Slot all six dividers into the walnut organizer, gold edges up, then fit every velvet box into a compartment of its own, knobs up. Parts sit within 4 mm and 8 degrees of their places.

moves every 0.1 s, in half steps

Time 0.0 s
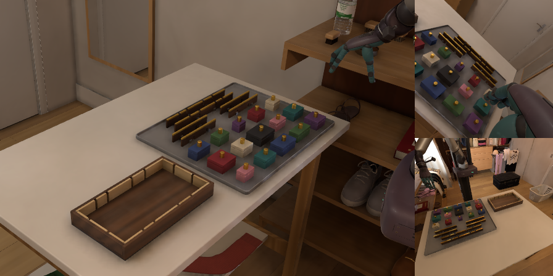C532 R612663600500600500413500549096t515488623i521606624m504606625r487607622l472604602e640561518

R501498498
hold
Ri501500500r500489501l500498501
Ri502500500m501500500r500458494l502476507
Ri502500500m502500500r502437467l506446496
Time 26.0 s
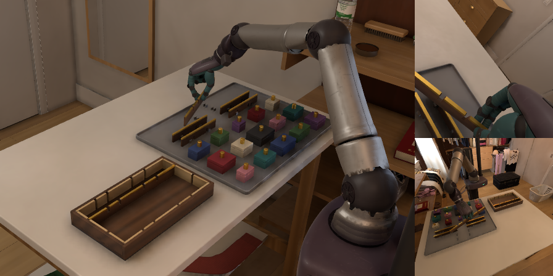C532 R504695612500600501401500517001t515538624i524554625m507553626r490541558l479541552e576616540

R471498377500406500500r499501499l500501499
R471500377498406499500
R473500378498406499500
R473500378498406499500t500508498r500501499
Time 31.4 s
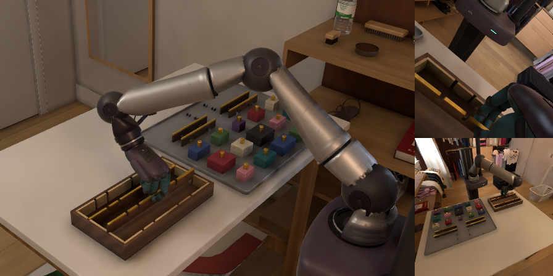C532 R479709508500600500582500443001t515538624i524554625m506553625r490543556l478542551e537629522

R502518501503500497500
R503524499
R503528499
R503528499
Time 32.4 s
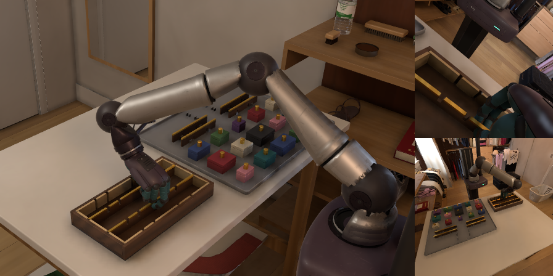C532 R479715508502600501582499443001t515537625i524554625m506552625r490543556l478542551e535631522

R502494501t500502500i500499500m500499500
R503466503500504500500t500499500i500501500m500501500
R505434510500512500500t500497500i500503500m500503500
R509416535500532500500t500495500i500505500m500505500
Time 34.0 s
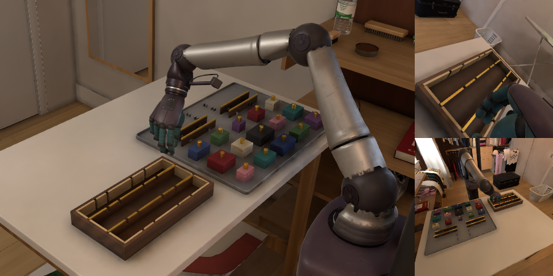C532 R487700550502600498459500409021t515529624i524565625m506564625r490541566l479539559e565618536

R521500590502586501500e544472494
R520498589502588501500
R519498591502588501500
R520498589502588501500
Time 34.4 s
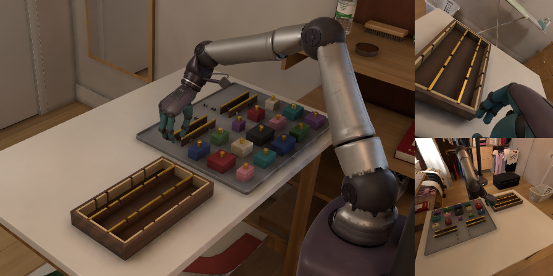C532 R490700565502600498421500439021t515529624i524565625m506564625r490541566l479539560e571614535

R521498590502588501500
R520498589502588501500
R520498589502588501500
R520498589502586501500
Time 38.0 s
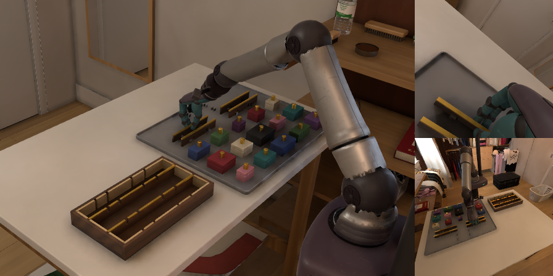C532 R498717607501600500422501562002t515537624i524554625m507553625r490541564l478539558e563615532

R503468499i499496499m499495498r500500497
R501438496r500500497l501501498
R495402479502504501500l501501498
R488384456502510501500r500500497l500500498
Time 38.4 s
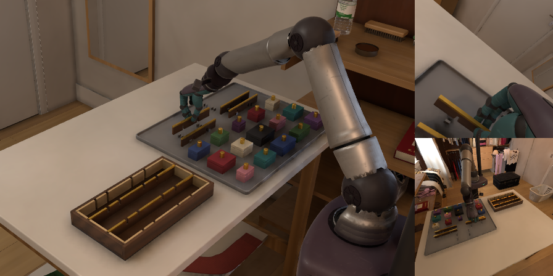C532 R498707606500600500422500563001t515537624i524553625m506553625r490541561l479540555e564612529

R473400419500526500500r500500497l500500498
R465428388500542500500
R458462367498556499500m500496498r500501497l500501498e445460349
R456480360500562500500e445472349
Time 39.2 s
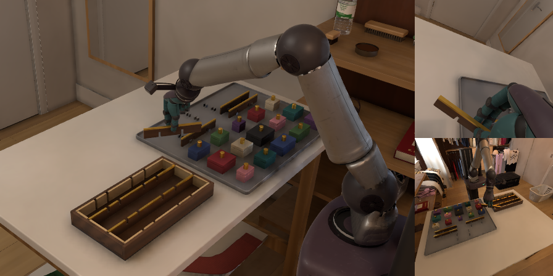C532 R485696565500600499471501596001t515537624i524553625m506553625r490542556l478541551e551601486

R452496346503574499500
R450498345503574499500
R451498343501574498500
R451500343501574498500
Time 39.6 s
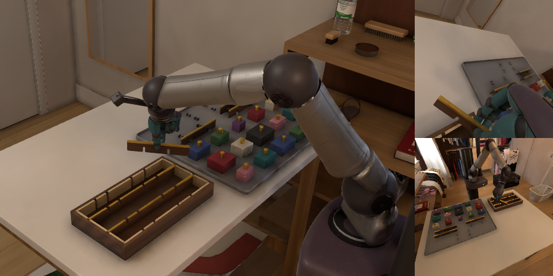C532 R477695541500600500511500599001t515537624i524553625m506553625r490542556l478542551e543607466

R454500342501574498500
R454500342500574500500
R453510344500568500500
R454526348498562499500
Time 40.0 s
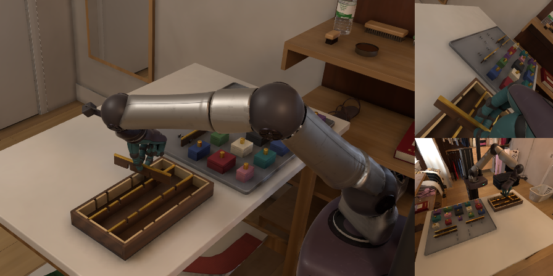C532 R469695517499600501548500588001t515537624i524553625m506552625r490542556l478542551e536617454

R461546374499546497500
R475562409499528497500
R488556449
R497538478
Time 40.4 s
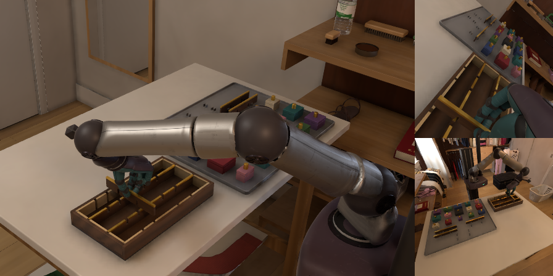C532 R465704502500600501561499579001t515537624i524553625m506552625r490542556l478542551e530627450

hold
hold
hold
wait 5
R503500503502498501500
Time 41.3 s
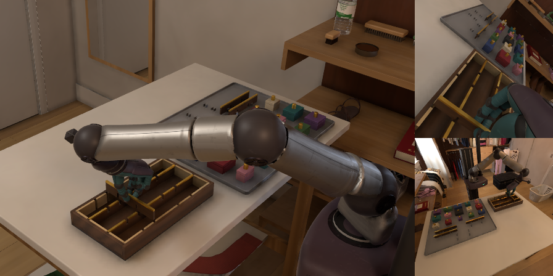C532 R465705502501600501562499579001t515537624i524553625m506553625r490542556l478542551e529628449

R505502504503494499500
R505506504
R504508501
R502512501
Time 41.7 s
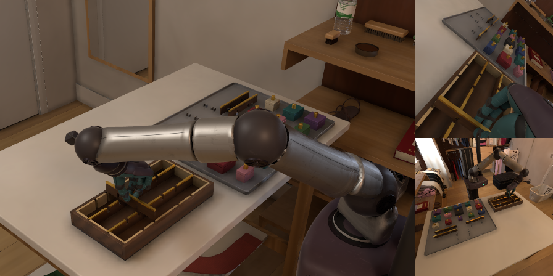C532 R465706502501600502560498580001t515537624i524553625m506553625r490542556l478542551e530628449

R502512501502500501500
R502510501
hold
hold
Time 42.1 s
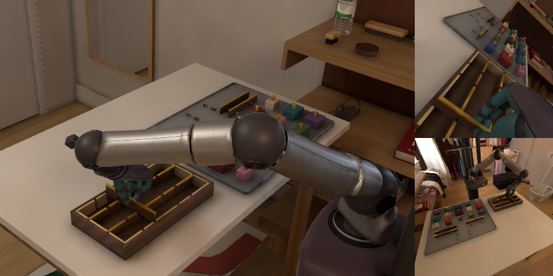C532 R465708502501600502560497580001t515537624i524553625m506553625r490542556l478542551e529629448

hold
hold
R504502499499500502500
R504508499497498503500
R504518499
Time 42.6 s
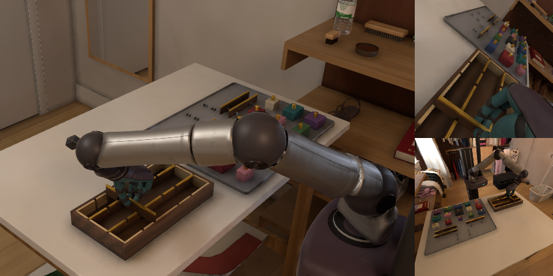C532 R465709502500600502559498581001t515537624i524553625m506552625r490542556l478542551e529629448

R504524499
R504530501
R502530501
R502522501
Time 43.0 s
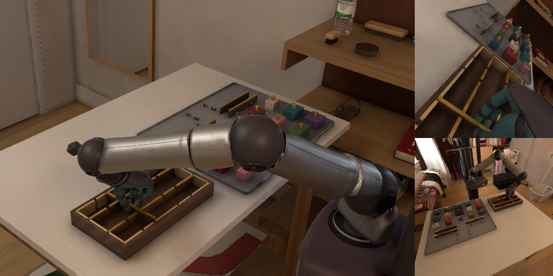C532 R465714502500600501559499581001t515537624i524553625m506552625r490542556l478542551e529630448

Rt499507498i499497499r500501499
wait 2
Rt500504499i500499499m500498499
R504492501t501500500i501500500m500499500r500499500
R505462504500498500500t500498500i500502500m500502500
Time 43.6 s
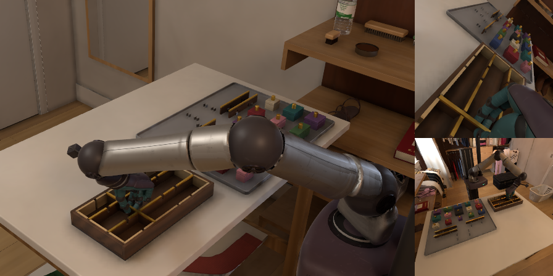C532 R465715502500600501559499581002t515536624i524554625m506553625r490543556l478542551e528630448

R508430513500494500500t500496500i500504500m500504500
R521412548500480500500t500491500i500511500m500512500r500499502l500499501
R537418587500464500500r500499504l501497503
R552444624500446500500t500497500m500507500l500498505
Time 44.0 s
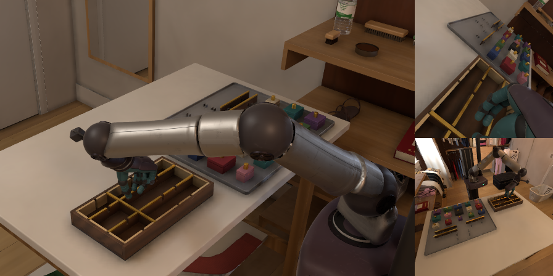C532 R467704508500600501552499586020t515528624i524563625m506563625r490541558l478540552e533623450

R561468642500436500500i500502500r500499506l500499503
R565486652502430501500l500500502
R567494655502428501500r500500504l501500502
R567498655502428501500r500500502
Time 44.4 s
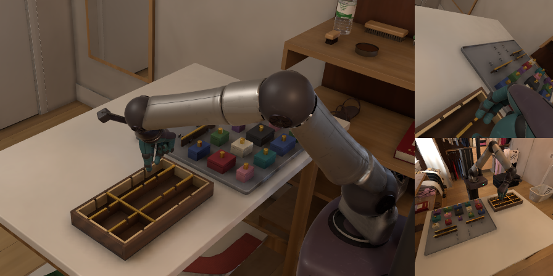C532 R476700531499600500518500598021t515529624i524565625m506565625r490540564l478539556e542611458

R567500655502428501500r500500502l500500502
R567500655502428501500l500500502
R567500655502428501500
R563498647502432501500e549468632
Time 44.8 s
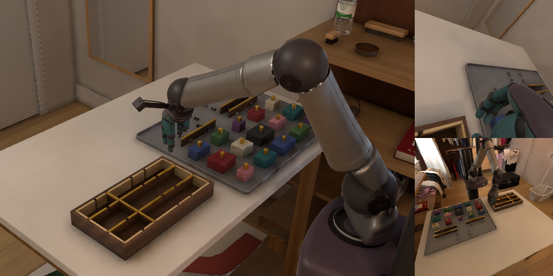C532 R486700555500600500479500598021t515529624i524565625m506565625r490540566l478539559e549602475

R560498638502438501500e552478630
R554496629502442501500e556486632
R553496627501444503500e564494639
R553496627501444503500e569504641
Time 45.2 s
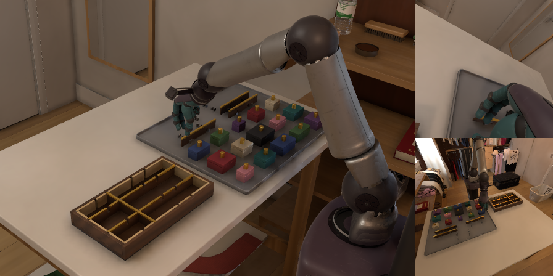C532 R495700576501600500447500585021t515529624i524565625m506565625r490540566l479539559e557599496

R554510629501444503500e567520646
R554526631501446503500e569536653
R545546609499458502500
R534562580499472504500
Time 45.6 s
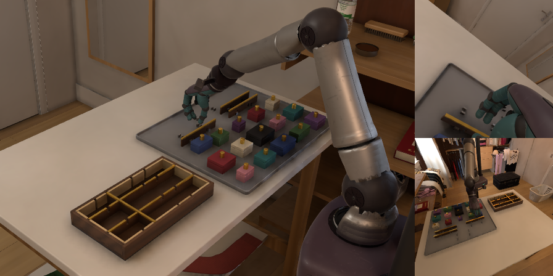C532 R503704596501600500425501566021t515529624i524565625m506565625r490540566l479539559e567603519

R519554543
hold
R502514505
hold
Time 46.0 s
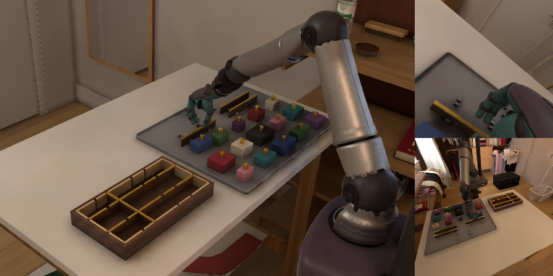C532 R505711601500600500421500562021t515529624i524565625m506565625r490540566l479539559e570608528

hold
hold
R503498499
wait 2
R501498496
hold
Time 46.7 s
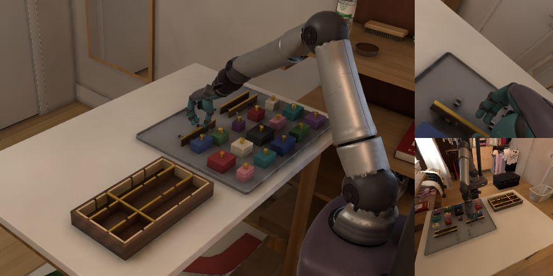C532 R506711601500600500421500562021t515529624i524565625m506565625r490540566l479539559e570608528

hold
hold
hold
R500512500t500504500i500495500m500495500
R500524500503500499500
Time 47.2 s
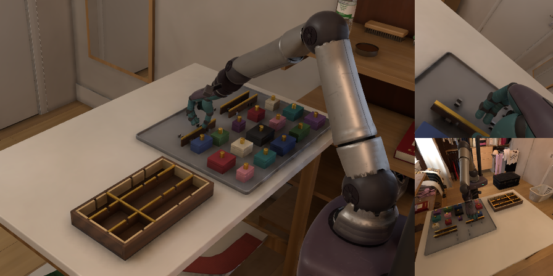C532 R505711601500600500421500562017t515530624i524562625m506562625r490540566l479539559e570608528

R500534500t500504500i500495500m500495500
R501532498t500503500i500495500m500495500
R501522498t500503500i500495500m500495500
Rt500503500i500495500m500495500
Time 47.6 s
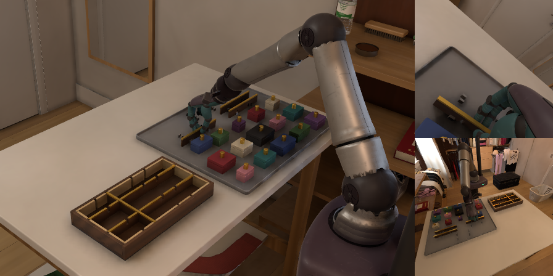C532 R505716601500600501421500562006t515535624i524556626m506556626r490540566l479539559e570610530

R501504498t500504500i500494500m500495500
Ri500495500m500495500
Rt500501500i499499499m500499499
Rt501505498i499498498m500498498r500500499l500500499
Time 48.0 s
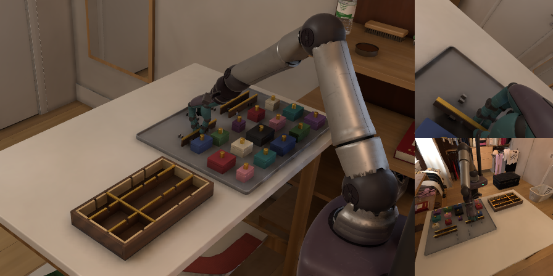C532 R505717601500600501421500562003t515535625i524553626m506553626r490540566l479539559e570610531

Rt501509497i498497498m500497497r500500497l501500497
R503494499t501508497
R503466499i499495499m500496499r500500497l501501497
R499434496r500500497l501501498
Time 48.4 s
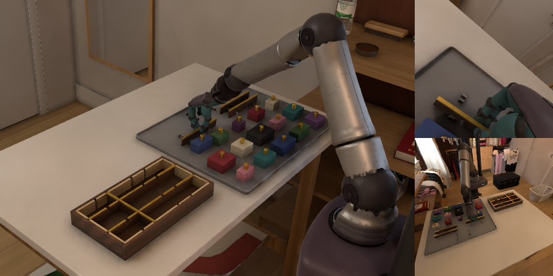C532 R505715601500600501421500562001t515537624i524553626m507553625r490540562l479540555e570610530

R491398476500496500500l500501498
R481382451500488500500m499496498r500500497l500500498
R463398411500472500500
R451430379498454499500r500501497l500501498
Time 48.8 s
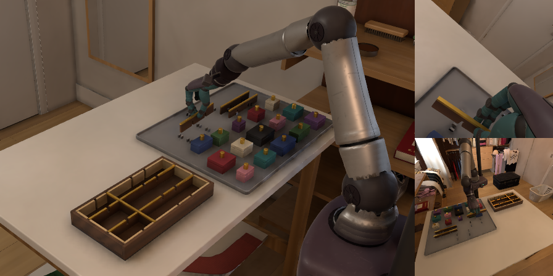C532 R502698593500600501416499555001t515537624i524553626m506553625r490540559l479540553e572602520

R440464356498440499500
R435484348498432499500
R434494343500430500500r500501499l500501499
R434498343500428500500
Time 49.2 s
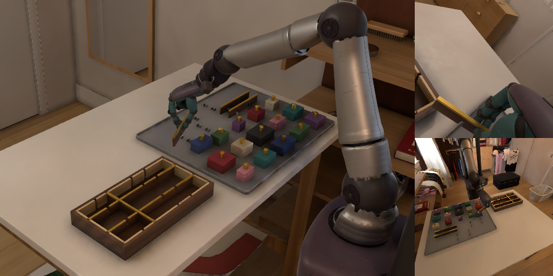C532 R491695569500600501402500522001t515537624i524553626m506553625r490541557l478542551e575599516

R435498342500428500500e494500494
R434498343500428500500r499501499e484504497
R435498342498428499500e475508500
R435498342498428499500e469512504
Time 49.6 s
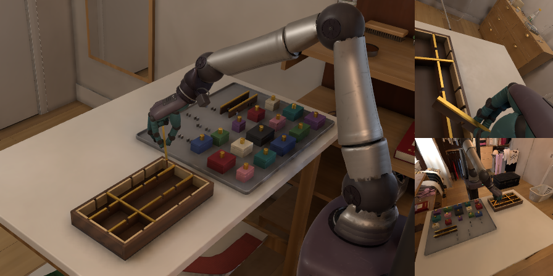C532 R480695544501600501402501482001t515537624i524553626m506553625r490542556l478542551e574599515

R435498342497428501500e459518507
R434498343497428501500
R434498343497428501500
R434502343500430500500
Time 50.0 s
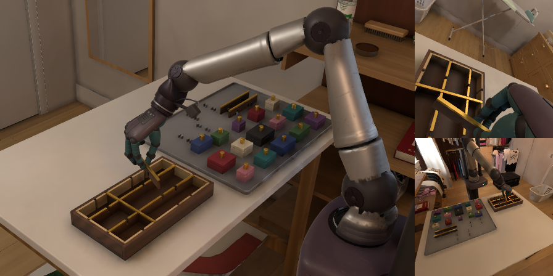C532 R469695519500600500416501445001t515537624i524553626m506553625r490542556l478542551e567602516

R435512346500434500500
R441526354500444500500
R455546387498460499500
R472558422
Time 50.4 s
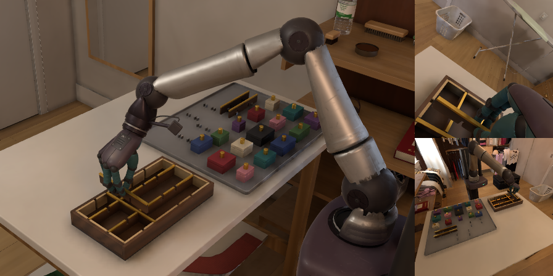C532 R460700497501600501436501423001t515537624i524553626m506553625r490542556l478542551e555608516

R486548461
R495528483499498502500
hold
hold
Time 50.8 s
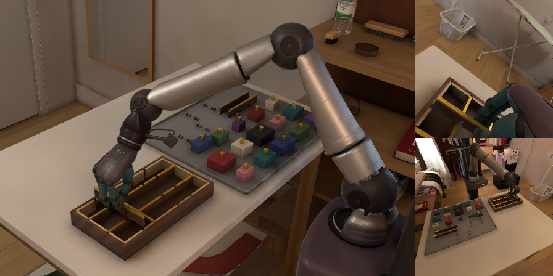C532 R459705494500600500438501422001t515537624i524553626m506553625r490542556l478542551e550611516

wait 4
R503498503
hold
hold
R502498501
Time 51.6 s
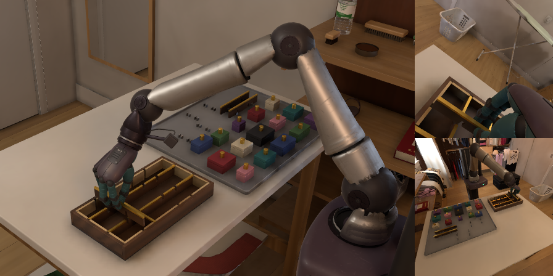C532 R459705494500600500438500422001t515537624i524553626m506553625r490542556l478542551e551611516

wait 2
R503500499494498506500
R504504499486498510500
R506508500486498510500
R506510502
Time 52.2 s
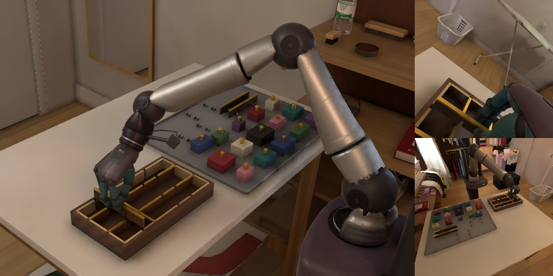C532 R459706494497600495439494421001t515537624i524553626m506553625r490542556l478542551e552613520

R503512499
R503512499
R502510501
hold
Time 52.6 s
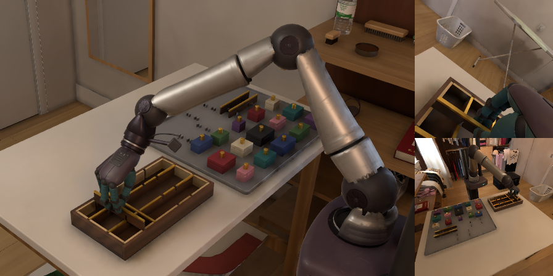C532 R459708494496600494439492421001t515537624i524553626m506553625r490542556l478542551e551614522

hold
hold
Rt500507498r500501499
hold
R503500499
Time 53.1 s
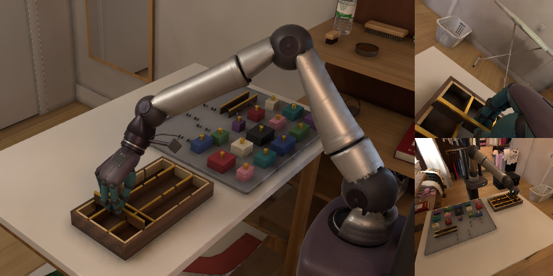C532 R459708494496600494439492421001t515537624i524553626m506553625r490543556l478542551e551614522

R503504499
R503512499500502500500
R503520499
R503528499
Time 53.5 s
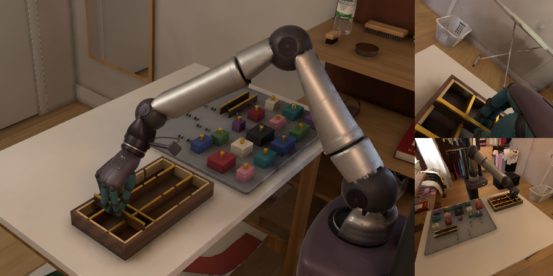C532 R459711494496600494438492422001t515537624i524552626m506553625r490543556l478542551e551615522

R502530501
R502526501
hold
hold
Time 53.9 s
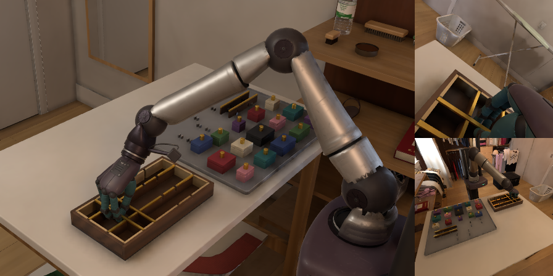C532 R459715494496600494438492422001t515537624i524552626m506553625r490543556l478542551e549617523

hold
R502498501t500505499i499497499m500498499
R502492501t500502500i500499500m500499500
R503462503t500499500i500501500m500501500
R508428513500502500500t500497500i500503500m500503500
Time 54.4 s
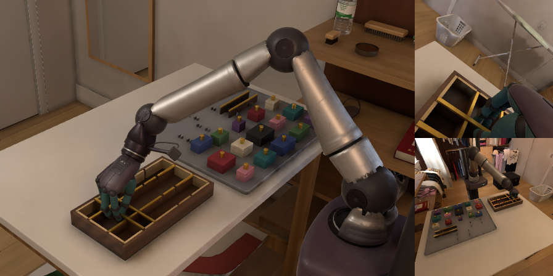C532 R459712494496600494438492422003t515535624i524554626m506554626r490543556l478542551e550616523

R525412549500508500500t500495500i500505500m500505500
R546418588500518500500t500491500i500512500m500511500r500498504l501498502
R563446624498528499500t500495500m500509500r500499504l501497503
R571470641499538497500t500498500i500506500r500498507l500498506e576466512
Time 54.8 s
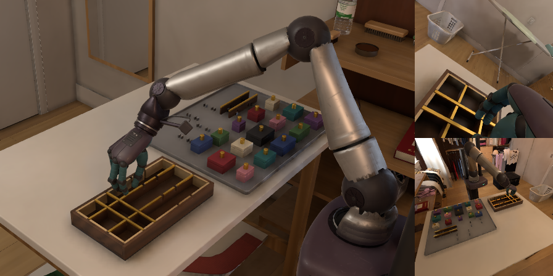C532 R465700507495600494430492429021t515528624i524565626m506564625r490541559l479539554e560609522

R575488649499542497500e570474512
R574496653499546497500r500500503l500500503e564478510
R576498654499546497500r500500502l501500502
R576498654499546497500r500500502
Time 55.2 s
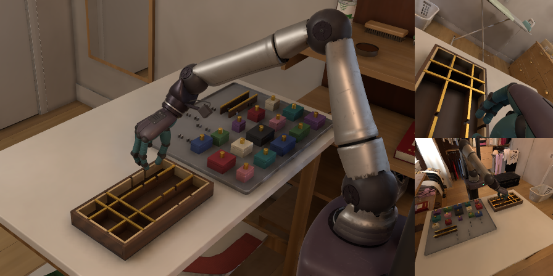C532 R477699532495600494415493448021t515529624i524565626m506565626r490541564l479539558e571605524

R576500654499546497500l500500502
R576500654501546498500r500500501
R576500654501546496500r500500501l500500501
R576498652501546496500
